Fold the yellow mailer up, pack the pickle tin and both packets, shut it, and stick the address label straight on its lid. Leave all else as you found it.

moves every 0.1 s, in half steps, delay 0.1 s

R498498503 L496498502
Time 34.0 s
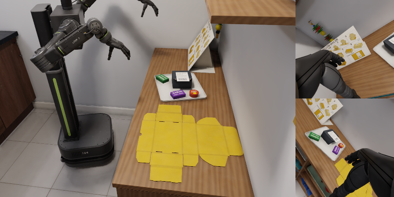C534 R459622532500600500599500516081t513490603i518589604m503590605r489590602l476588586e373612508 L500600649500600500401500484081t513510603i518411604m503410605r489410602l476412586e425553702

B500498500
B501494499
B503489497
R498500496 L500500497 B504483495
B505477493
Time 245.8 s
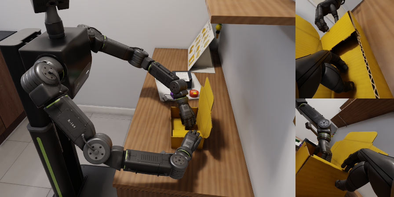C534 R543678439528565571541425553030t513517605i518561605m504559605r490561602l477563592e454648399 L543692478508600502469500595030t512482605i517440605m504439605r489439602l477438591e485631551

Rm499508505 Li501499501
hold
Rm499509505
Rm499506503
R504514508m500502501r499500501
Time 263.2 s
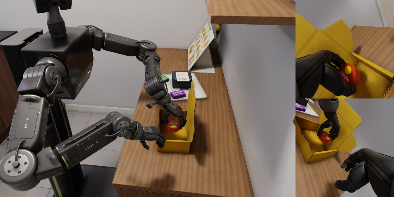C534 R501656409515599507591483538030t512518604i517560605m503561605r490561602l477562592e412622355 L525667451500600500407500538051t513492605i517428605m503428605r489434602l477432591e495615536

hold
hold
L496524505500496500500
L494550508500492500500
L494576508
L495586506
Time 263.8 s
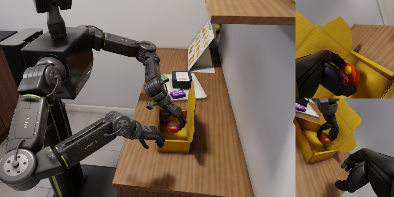C534 R501655410515599507591483538030t512518604i517560605m503561605r490561602l477562592e412622355 L525673452500600501406500535051t513492605i517428605m503428605r489434602l477432591e493619535

L498584503e486536489
L498574503
L499556502
L498542503
L498522503
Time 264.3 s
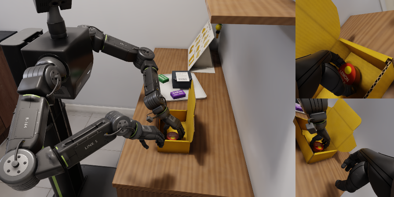C534 R501655410515599507591483538030t512518604i517560605m503561605r490561602l477562592e412622355 L525688452500600501406500534051t512492605i517428605m503428605r489434602l477432591e491626533

L498510503
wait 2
L499502502t499483498i500511499m501507499
Lt500494500i500504500m500502500r500501500
Lt500501500i500499500m500499500r500499500l500499500
Lt500501500i500498500m500498500r500498500l500498500
Lt500501500i500498500m500498500r500497500l500497500
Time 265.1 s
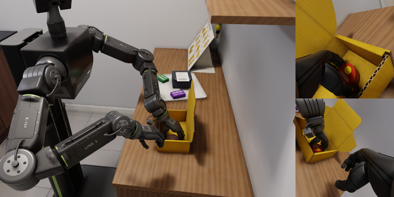C534 R501655410515599507591483538030t512518604i517560605m503561605r490561602l477562592e412622355 L525691452500600500406500534054t512493605i518427605m503427605r489433602l477431591e490626533

Lt500502500i500498500m500498500r500497500l500497500
Lt500507500i500495500m500495500r500493500l500494500
Lt500506500m500496500r500491500l500491498
Lt500504500i500498500m500498500r500492500
hold
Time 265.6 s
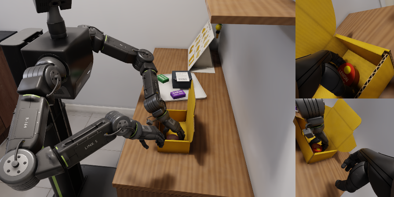C534 R501655410515599507591483538030t512518604i517560605m503561605r490561602l477562592e412622355 L525691452500600500406500534065t512499605i518422605m503422605r489424602l476422591e490627533

L499492502l500498499
L499466502
L499434502
L499402502e520452513
L497384508e521444519
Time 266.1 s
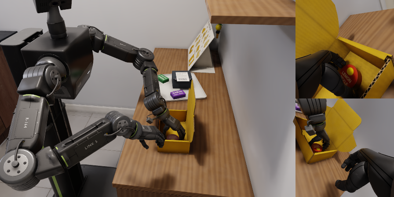C534 R501655410515599507591483538030t512518604i517560605m503561605r490561602l477562592e412622355 L525684452500600500406500534065t512500605i518422605m503422605r489422602l477423591e492623534

L499388534501506498500e518438542
L500404566504514498500
L501438600505524496500
R498498503 L503468621505530496500
L503490634505532496500
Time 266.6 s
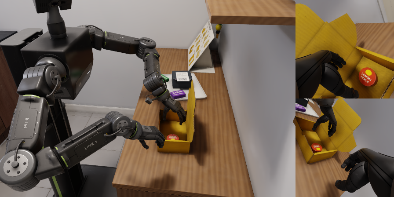C534 R501655410515599507591483538030t512518604i517560605m503561605r490561602l477562592e412622355 L526665463502600502409501542065t512500605i518422605m503422605r489422602l477423591e493612551

L502498638505532496500e451470632
L502498638506532495500e443464626
L502498638506532495500
L503500639506534495500
L503500639505534496500
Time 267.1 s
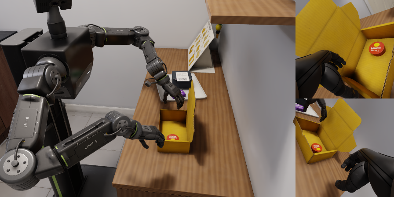C534 R501655410515599507591483538030t512518604i517560605m503561605r490561602l477562592e412622355 L527664491507600505422503563065t512500605i518422605m503422605r489422602l477423591e481606577

L506500639505534496500
L510498637506532495500
L517498635506532495500
L526498634506532495500
L536498629506532495500
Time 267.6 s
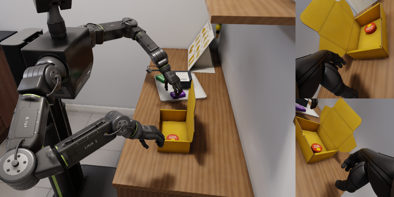C534 R501655410515599507591483538030t512518604i517560605m503561605r490561602l477562592e412622355 L529664520512599507440502580065t512500605i518422605m503422605r489422602l477423591e465600593

L545498625505532494500
L547502615505532494500e485498509
L544506603505530494500e500502500
L534520574505526494500
L520528546505522496500
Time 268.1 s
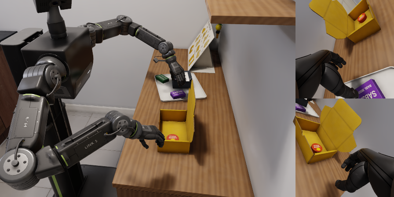C534 R501655410515599507591483538030t512518604i517560605m503561605r490561602l477562592e412622355 L539665545517598507459501591065t512500605i518422605m503422605r489422602l477423591e461599595

L508526522
hold
hold
L497498500501500498500
hold
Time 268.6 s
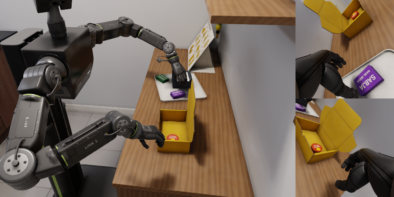C534 R501655410515599507591483538030t512518604i517560605m503561605r490561602l477562592e412622355 L541669549519598507467500594065t512500605i518422605m503422605r489422602l477423591e462601594

hold
L499532502500502500500
L500564503
L500592503500502500500
L500596503
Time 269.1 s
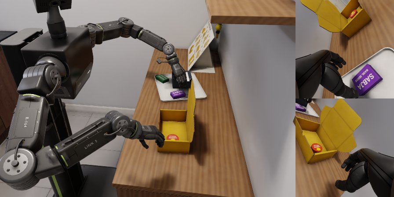C534 R501655410515599507591483538030t512518604i517560605m503561605r490561602l477562592e412622355 L541675550519598507468500595065t512500605i518422605m503422605r489422602l477423591e464605593

L498582503
L498564503
L497538500
hold
hold
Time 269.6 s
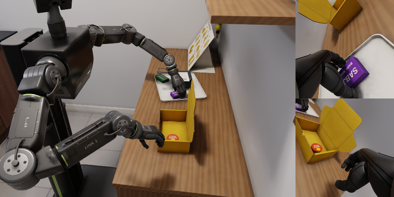C534 R501655410515599507591483538030t512518604i517560605m503561605r490561602l477562592e412622355 L542690550519598507468500595065t512500605i518422605m503422605r489422602l477423591e466611590

hold
hold
L497498500
hold
L497498498
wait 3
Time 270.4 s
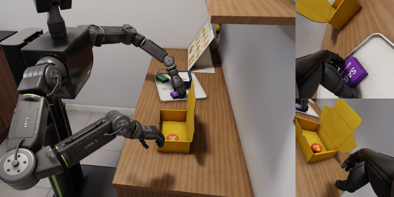C534 R501655410515599507591483538030t512518604i517560605m503561605r490561602l477562592e412622355 L542690550520598507468499595065t512500605i518422605m503422605r489422602l477423591e466611590

Lt500498500i500503500m500503500r500503500l500503501
Lt500492500i500509500m500508500r500509500l500508501
Lt500489500i500512500m500512500r500513500l499510500
Lt500489500i500511500m500512500r500511500
Lt500491500i500505500m500505500r500505500
Lt500496500i500501500m500499500r501500500
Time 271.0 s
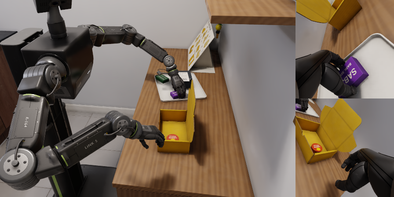C534 R501655410515599507591483538030t512518604i517560605m503561605r490561602l477562592e412622355 L542690550520598507468499595048t513493605i518432605m503433606r489433602l477435592e466611590

Lt501486499i500505499m500501499r501501500
Lt501477497i500510499m500504499r501502500
L497494500t501476497i500511499m500506499r500503500
L497478500t501476496i499513498m500508499l500502500e502484504
L497456500i499515498l500503500
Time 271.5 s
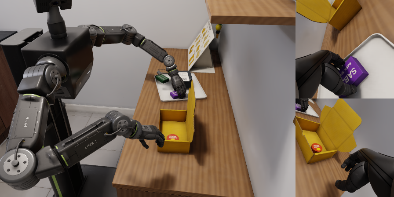C534 R501655410515599507591483538030t512518604i517560605m503561605r490561602l477562592e412622355 L541689550519598507468499595047t513491605i518431605m503431605r489432602l476435591e466610590

L498426499t500477496
L497404498
L491388483500502500500
L481388465500504500500
L465414430
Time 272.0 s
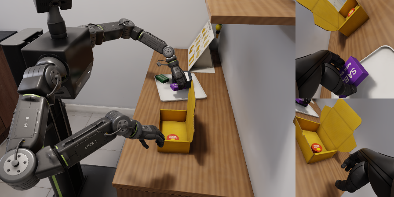C534 R501655410515599507591483538030t512518604i517560605m503561605r490561602l477562592e412622355 L540671548520598507468499595047t513491605i517432605m503432606r489432602l476437591e463602594

L452448402500506500500e500472503
L446478380500508500500
L448492371499508502500
L459500367499508502500
L468504364497508500500
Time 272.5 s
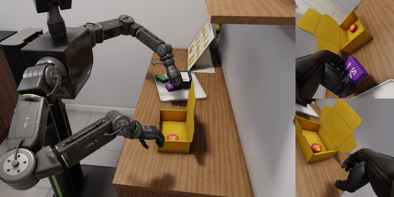C534 R501655410515599507591483538030t512518604i517560605m503561605r490561602l477562592e412622355 L531664524520598507473499596047t513491605i517432605m503432606r489432602l476437591e466598592

L481506361497508500500t499476495i500514498r500504499
L488506359498508499500e578508426
L495506360500508500500e578504419
L498506362500508500500
L499506370498508499500
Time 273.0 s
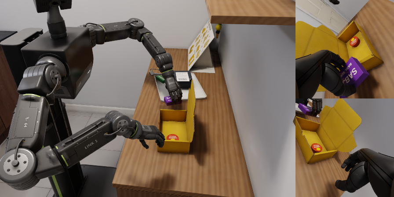C534 R501655410515599507591483538030t512518604i517560605m503561605r490561602l477562592e412622355 L529666495520598505478499598047t512491604i518432605m503432606r489433602l476437591e482600577

L499504380498508499500
L499504403
L498502425498504499500
L497502455
hold
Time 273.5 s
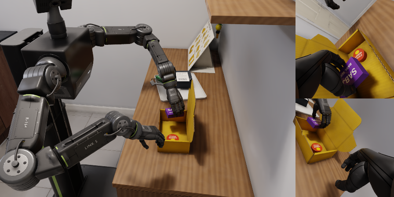C534 R501655410515599507591483538030t512518604i517560605m503561605r490561602l477562592e412622355 L528667474520598504482499598047t511491604i518432605m503432606r489433602l476437591e490603562

hold
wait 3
Lt502476496m501508498r500502500
L500498503
hold
hold
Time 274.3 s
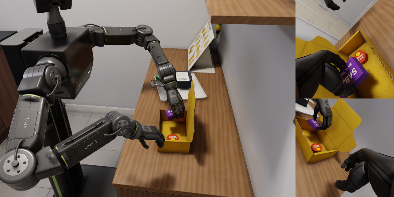C534 R501655410515599507591483538030t512518604i517560605m503561605r490561602l477562592e412622355 L529667474521598504482500598047t512491604i518432605m504432606r489433602l476437591e490603562

hold
L499524504
L499552504e501522488
L498578506
L498586503
L498582503
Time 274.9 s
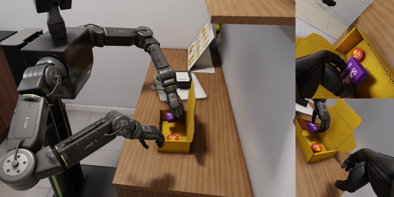C534 R501655410515599507591483538030t512518604i517560605m503561605r490561602l477562592e412622355 L529676474520598504482500598047t512491604i518432605m504432606r489433602l476437591e490608560

L498574503
L496558502
L496542502
L497524500
L499510502
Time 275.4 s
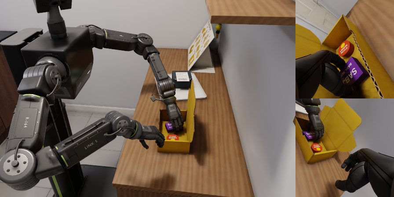C534 R501655410515599507591483538030t512518604i517560605m503561605r490561602l477562592e412622355 L529690474521598504482500598047t512491604i518432605m504432605r489433602l476437591e490615557

hold
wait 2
L499500502500500500500
hold
hold
L499500502
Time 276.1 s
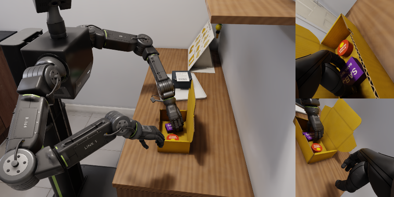C534 R501655410515599507591483538030t512518604i517560605m503561605r490561602l477562592e412622355 L529690474521598503483501598047t512492604i518432605m504432605r489433602l476437591e489615557

L499498502500500500500
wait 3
Lt502483498i500509499m500505499
Lt500495500i500503500m500502500r500501500
Lt500501500i500499500m500499500r500499500l500499500
Lt499501500i500499500m500499500r500498500l500498500
Lt500501500i500498500m500498500r500497500l500497500
Lt500502500i500498500m500497500r500497500l500497500
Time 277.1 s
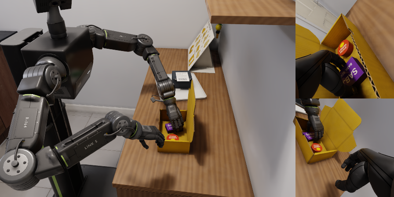C534 R501655410515599507591483538030t512518604i517560605m503561605r490561602l477562592e412622355 L529690474521598503483500598051t513494605i518430605m504430605r489431602l476435591e489615557

Lt500505500i500494500m500494500r500493500l500492500
Lt500507500i500491500m500491500r500491500l501488499
hold
Lt500503500
L497494500
L497468500502500501500t500499500r501499500l500499500
